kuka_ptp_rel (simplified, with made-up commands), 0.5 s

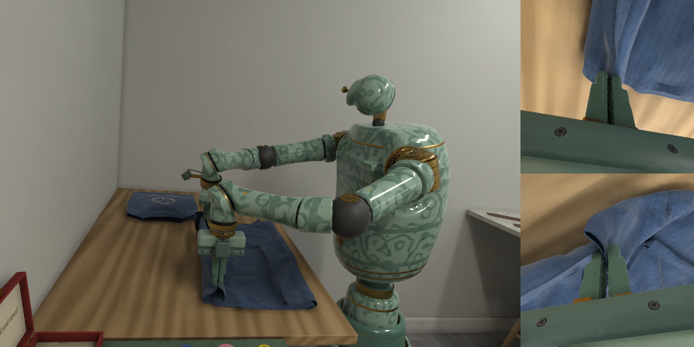R joints 85 10 -76 63 112 -137 -68, 585 -126 902, 0 -33 -94, -19 -93 32, 5. L joints 81 38 -77 77 110 -107 -19, 576 256 863, 0 0 -100, -100 1 0, 3. Torso joints 288. Base. Camera 695 1171 1319, -20 -96 -19, -98 19 11

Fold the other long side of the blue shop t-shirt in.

R: PTP_REL {A1 0.59, A2 6.08, A3 5.38, A4 1.16, A5 0.85, A6 7.36, A7 7.06}
R: GRIP(6.5)
L: PTP_REL {A1 1.30, A2 -1.51, A3 0.34, A4 -3.05, A5 1.00, A6 -1.23, A7 -1.01}
L: GRIP(0.7)
